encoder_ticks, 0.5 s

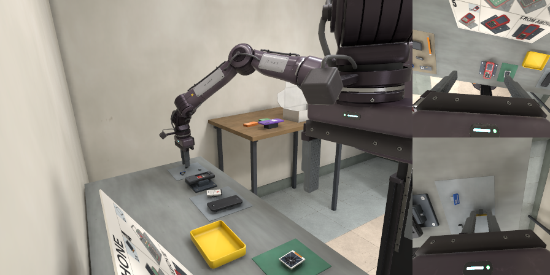R joints -46 116 -14 62 -36 42 -83, 351 -713 28, -1 0 -100, -9 -100 0, 25. L joints 133 19 -120 82 -84 41 144, 527 121 294, 0 0 -100, 0 -100 0, 110. Torso joints 730. Base. Camera 810 267 466, -48 -83 -29, -85 52 -7
1526,3367,1885,2749,1642,2528,1109,25,3559,2262,686,2979,1095,2519,3692,110,730,0,0,2048

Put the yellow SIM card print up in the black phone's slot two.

1503,3372,1902,2739,1649,2533,1118,24,3559,2262,685,2978,1095,2519,3691,110,730,0,0,2048
